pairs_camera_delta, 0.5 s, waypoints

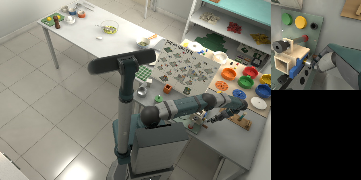R 523 220 1430, -91 38 -13, 7 47 88, 0, tips 14 41 123, 17 52 126, 6 44 68. Base. Camera 2150, 7 -63 -78

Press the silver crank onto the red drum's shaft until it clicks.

position x=-2 y=+4 z=-5 rotation rx=-0.2 ry=-0.1 rz=+0.9 thumb thumb_x=+1 thumb_y=+3 thumb_z=+0 index index_x=+1 index_y=-3 index_z=-1 middle middle_x=+0 middle_y=+0 middle_z=+0 | base forward=+0 left=+0 turn_left=+0.0
